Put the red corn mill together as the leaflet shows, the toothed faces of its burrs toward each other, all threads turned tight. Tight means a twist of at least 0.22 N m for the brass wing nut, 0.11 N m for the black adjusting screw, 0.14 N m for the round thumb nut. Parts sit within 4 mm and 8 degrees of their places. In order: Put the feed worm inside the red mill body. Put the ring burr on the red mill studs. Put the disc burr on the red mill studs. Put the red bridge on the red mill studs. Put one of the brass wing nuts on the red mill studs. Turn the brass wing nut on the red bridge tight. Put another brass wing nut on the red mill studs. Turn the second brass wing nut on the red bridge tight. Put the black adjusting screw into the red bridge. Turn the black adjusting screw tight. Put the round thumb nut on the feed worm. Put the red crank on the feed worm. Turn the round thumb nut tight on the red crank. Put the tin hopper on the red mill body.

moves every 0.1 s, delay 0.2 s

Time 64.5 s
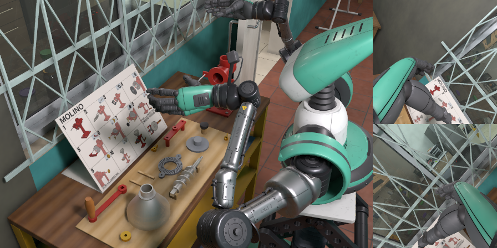C538 R522629571404512474475505597096t515488623i521606624m504606625r487607622l472604602e606689600 L487643469441521578579498561096t515512623i521394624m504394625r487393622l472396602e517677379

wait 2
Li501500500r500511501l500502501
Li502500500m501500500r500542494l502524507
Lm502500500r502564467l506554496
Lr503553448l507562468
Li501500500r502524454l504539454
Lr501504475l502513462
Ll500499483
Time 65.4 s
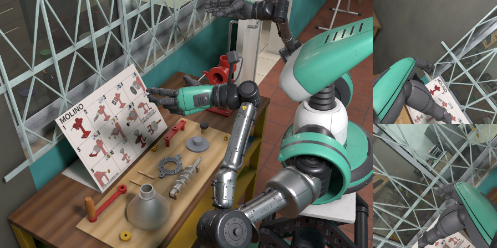C538 R522629571404512474475505597096t515488623i521606624m504606625r487607622l472604602e606689600 L487643469441521578579498561096t515512623i523394624m506394625r490460582l478458588e517677379

Lr500500497
Lr500500498
Ri501500500r500489501l500498501 Ll501500499
Ri502500500m501500500r500458494l502476507 Lr500500499
Rm502500500r502436467l506446496
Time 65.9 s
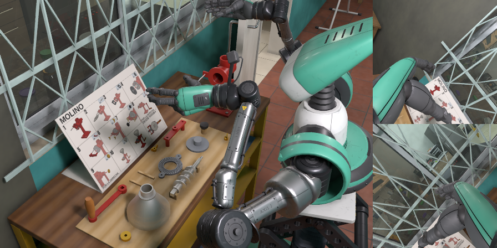C538 R522629571404512474475505597096t515488623i521606624m504606625r487605622l472604602e606689600 L487643469441521578579498561096t515512623i524395624m506394625r490460567l478461561e517677379

Rm502500500r503448447l507438468
Ri501500500r502476454l504461454
Rr501496475l502487462
Rr500500493l500501483
hold
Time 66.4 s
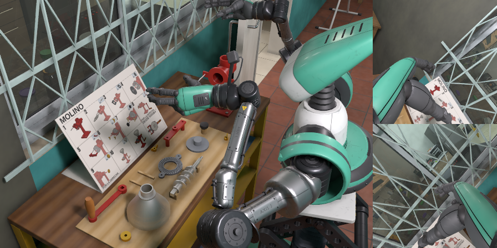C538 R522629571404512474475505597096t515488623i524605624m506606625r490540569l478539563e606689600 L487643469441521578579498561096t515512623i524395624m506394625r490460566l479461560e517677379

Rr500500498 B499497495
Rl501500499 B495490481
B489480463
B484471446
B481465436
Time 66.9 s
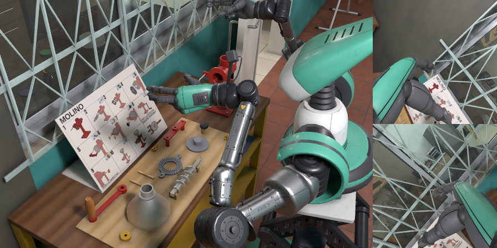C538 R531629579403512481481505598096t515488623i524605624m506606625r490540566l479539560e616689603 L489643480446521582583497555096t515512623i524395624m506394625r490460566l479461560e516677386

B480464432
B481466435
B484471444
B488478458
B494488477
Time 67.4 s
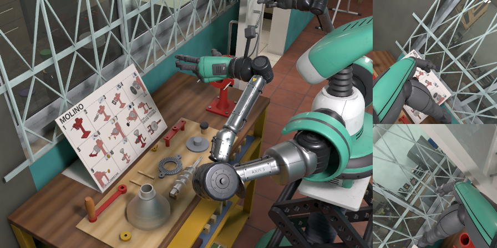C538 R574629606401511502503505600096t515488623i524605624m506606625r490540566l479539560e660689609 L511642519465522591593498536096t515512623i524395624m506394625r490460566l479461560e514677420

hold
hold
hold
hold
hold
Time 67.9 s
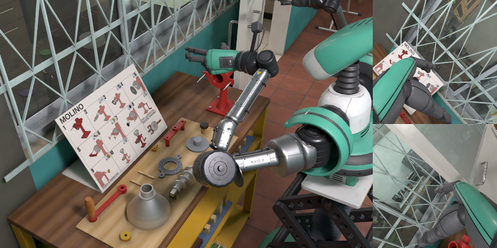C538 R577629607401512505506505600096t515488623i524605624m506606625r490540566l479539560e667689609 L512643521467521592594498534096t515512623i524395624m506394625r490460566l479461560e515677426

hold
hold
hold
hold
hold
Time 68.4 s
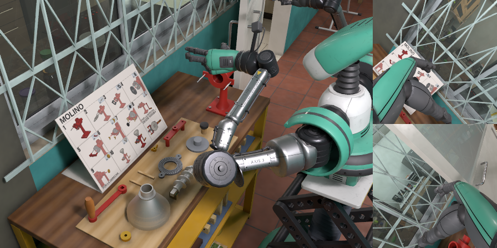C538 R578629608401512505506505600096t515488623i524605624m506606625r490540566l479539560e668689610 L513643522467522592594498534096t515512623i524395624m506394625r490460566l479461560e515677426

hold
R500500499500499500500
R497502497499498500500
R494504494497495500500e500500499
R491505490495493499500e501498500
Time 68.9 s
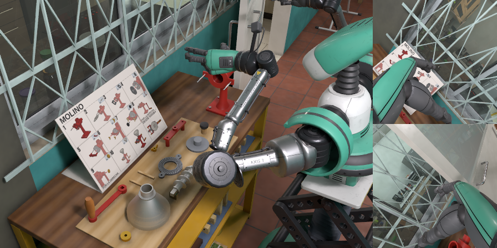C538 R577629607401512503504506600096t515488623i524605624m506606625r490540566l479539560e667689610 L513643522467521592594498534096t515512623i524395624m506394625r490460566l479461560e515677426

R489507486494490499500e501499500
R487508483492488499500e501502501
R486510479490485499500e501502500
R486510475488483499500e502500499
R486511471486481499500e502501499
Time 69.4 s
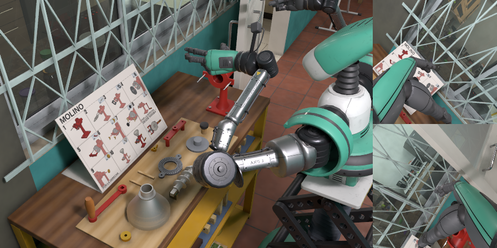C538 R571633598403512481483520597096t515488623i524605624m506606625r490540566l479539560e667689610 L513643522467521592594498534096t515512623i524395624m506394625r490460566l479461560e515678426

R487509467483480500500e502500499
R489508464479479500500e501502500
R492505462476478500500e501502500
R495502462473477500500e501502499
R499496462470477500500e502501499
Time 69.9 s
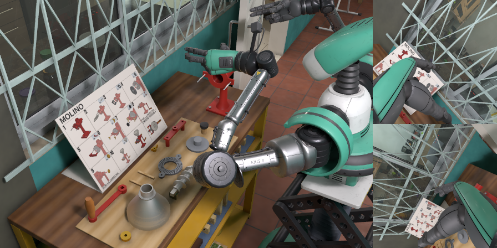C538 R566637581414501449455546577096t515488623i524605624m506606625r490540566l479539560e668690609 L513643522467522592594498534096t515512623i524395624m506394625r490460566l479461560e515678426

R502491463467477499500e502502500
R505486466464477499500e502500499
R507481472461478498500e502501499
R507477480458480497500e503501499
R507474488456481495500e502500499
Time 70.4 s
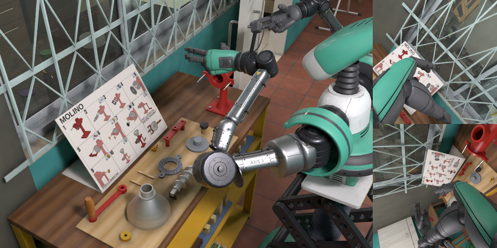C538 R568630562439463430436575517096t515488623i524605624m506606625r490540566l479539560e669690609 L513642522467521592594498534096t515512623i524395624m506394625r490460566l479461560e515677426

R505472497454483493500e503499499
R502473506453485491500e503499499
R498476515451487489500e504499499
R493480523451488487500e504497499
R488487530450490485500e504498499
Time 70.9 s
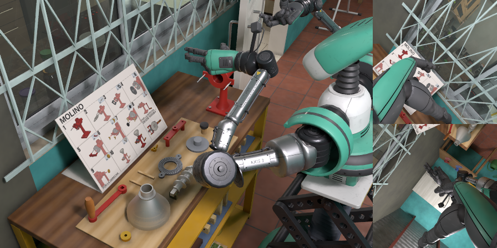C538 R570616563447424462451563440096t515488623i524605624m506606625r490540566l479539560e671689608 L513643522467521592594498534096t515512623i524395624m506394625r490460566l479461560e515677426

R484494536450492483500e504498499
R480504540451493481500e505498499
R477512543452495480500e505497499
R476522543452496478500e505496498
R477531541453497477500e506497498
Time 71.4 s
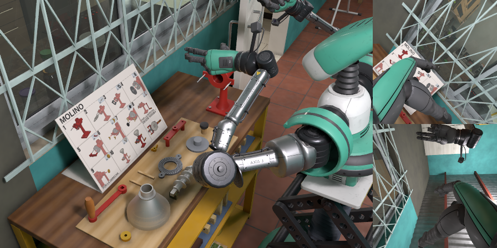C538 R560614584427435520473502404096t515488623i524605624m506606625r490540566l479539560e674688608 L513643522467521592594498534096t515512623i524395624m506394625r490460566l479461560e515678426

R478538537455498477500
R480545533457499477500e505498499
R484548527459499477500e505498499
R487554521460499477500e505498498
R491553516462499477500e505497498
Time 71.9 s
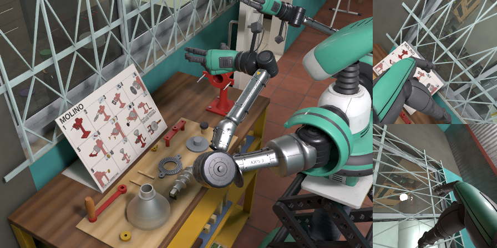C538 R549636603411496545465443426096t515488623i524605624m506606625r490540566l479539560e676686607 L513643522467522592594498534096t515512623i524395624m506394625r490460566l479461560e515678426

R495550510465500479500e505496498
R499549504468499479500e504498499
R501545500471499481500e504498499
R503541497473499482500
R505534495476500484500
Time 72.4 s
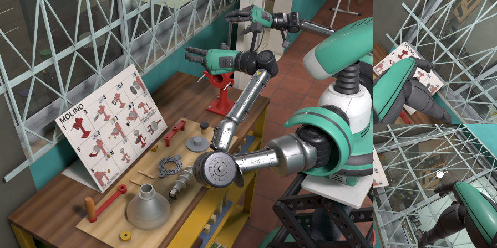C538 R547664607419551528441426466096t515488623i524605624m506606625r490540566l479539560e679685606 L513643522467522592594498534096t515512623i524395624m506394625r490460566l479461560e515678426

R506531493479500486500
R507525493482499488500
R506520493485499490500
R505515495489499492500
R504512496492499494500
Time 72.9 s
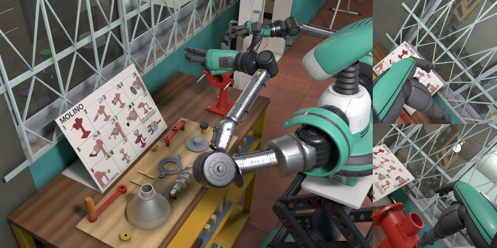C538 R550681603435576503424435492096t515488623i524605624m506606625r490540566l479539560e680685606 L513643522467521592594498534096t515512623i524395624m506394625r490460566l479461560e515678426

R503507497495500496500
R502503498497500498500
R500500499499500499500
hold
hold
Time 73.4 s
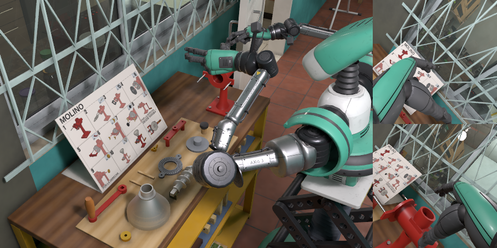C538 R551684602438579497421438496096t515488623i524605624m506606625r490540566l479539560e681685606 L513643522467521592594498534096t515512623i524395624m506394625r490460566l479461560e515678426

hold
Rt500505501i500491501m500494500 L489500495495499501500t500495501i500509501m500506500
Rt500511501i500486501m500489500 L478501490490498501500t500489501i500514501m500511500
Rt500511501i500486501m500488500 L468508487485498501500t500489501i500514500m500512500
Rt500513500i500489500m500488500 L466515485482498501500t500487500i500511500m500512500
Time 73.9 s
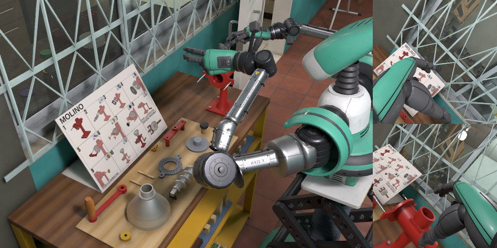C538 R551684602439579497421438496086t515495624i524594626m506599625r490540566l479539560e680685606 L508643520466529589594502535086t515505624i524406626m506402625r490460566l479461560e516678424

Rt500512500i500489500m500488500 L466521485480497501500t500489500i500505500m500511500
Rt500513500i500490500m500488500 L469523485480497500500t500494500i500504500m500505500
R501500500t500506500i500496500m500490500 L473526486480498500500i500501500m501500500
Rt500505500i500497500m500495500 L476528485480499499500t500491500i500505500m500503500r500500499l500500499
Rt500499500i500499500m501500500 L479530485481500498500t500498500i500501500m500503500r500499500
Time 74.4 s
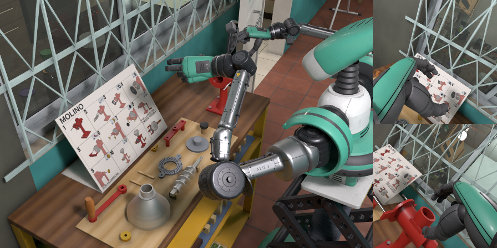C538 R551684602439579497421439496055t515511624i524581626m506581625r490540566l479539560e680685606 L492656512463557573592515535066t515494624i524414625m506412625r490460566l479461560e520679416

Rt500510499i500494499m500496499r500501499l500500499 L481532485481501497500t500491500i500505500m500505500r500500499
Rt500501500i500499500m500499500r500501500 L485534484481502496500t500503500i500498500m500501500r500500501e509499486
Rt500509499i500495499m500495499r500500499 L488536484481503496500
Rt500498500i500502500m500501500r500500501 L493537484482505495500m500499500
L496539484482508494500i500499500
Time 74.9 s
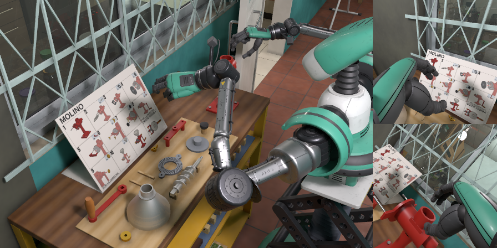C538 R551684602439579497421438496047t515516624i524578625m506579625r490540566l479539559e681685606 L484672504468578553594520527059t515490624i524416625m506416625r490460566l479461559e524679409

L499540485484510494500
L502540485485511495500
L505540486486513495500
L508539486488515495500
L509538487489516495500
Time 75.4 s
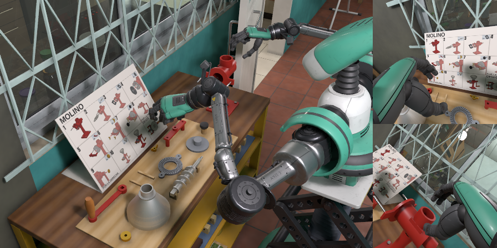C538 R551684602439579497421439496050t515515624i524579625m506580625r490540566l479539559e681685606 L484693496484593533599516504062t515492624i524415625m506415625r490460566l479461559e531678400

L510538487490516495500
L511539489491517496500
L511540489491517497500
L511541490492518498500
L512542490493517498500e513496492
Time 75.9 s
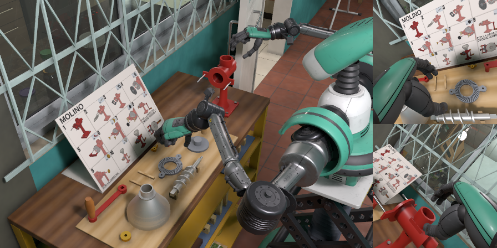C538 R551684602439579497421438496050t515515624i524579625m506580625r490540566l479539559e681685606 L490714489499598518596506473062t515492624i524415625m506415625r490460566l479461559e541674392

L511540491494516499500
L509538493495513499500
L505532496497508499500
L503525498499504500500
L501514499
